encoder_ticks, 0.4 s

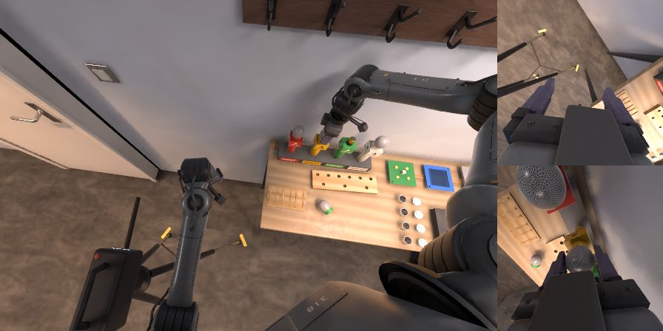R joints 70 73 -101 87 -60 -4 65, 400 -517 220, 0 0 -100, 63 -78 0, 54. L joints 15 -4 -39 91 12 -100 27, 462 -11 240, 12 0 -99, 0 -100 0, 94. Torso joints 708. Base. Camera 207 -30 965, 31 -19 -93, -53 -85 0
2849,2878,895,3042,1370,1999,2788,54,2223,2001,1607,3078,2188,911,2351,94,708,0,0,2048

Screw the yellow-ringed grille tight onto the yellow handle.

2868,2877,871,3042,1375,2005,2290,44,2223,2001,1607,3078,2188,911,2351,94,708,0,0,2048
